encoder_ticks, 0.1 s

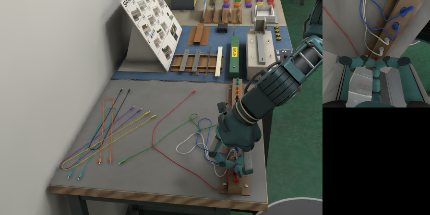R joints -57 4 81 -38 -68 -109, 322 262 42, 0 0 -100, -100 9 0, 1, tips 0 -10 136, 5 3 135, -10 6 136. Torso joints 833. Base. Camera 349 978 677, 16 -83 -54, -99 -16 -6
1395,2097,2967,1618,1269,812,1,0,-10,136,5,3,135,-10,6,136,833,0,0,2048

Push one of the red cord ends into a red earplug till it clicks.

1394,2098,2948,1616,1278,822,0,0,4,126,-10,-5,121,8,-5,121,833,0,0,2048
